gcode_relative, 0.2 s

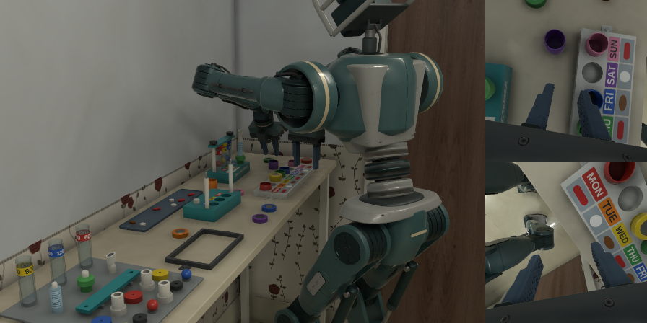R 270 0 102, -1 0 -100, 98 19 -1, 64. L 501 -41 91, 21 -39 -90, -89 -46 0, 32. Base. Camera -983 1131 557, 79 -56 -26, -58 -81 -1

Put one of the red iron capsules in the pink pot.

T2 G91 G1 X-4.8 Y53.9 Z2.5 A1.5 B0.8 C-4.4 S32.3
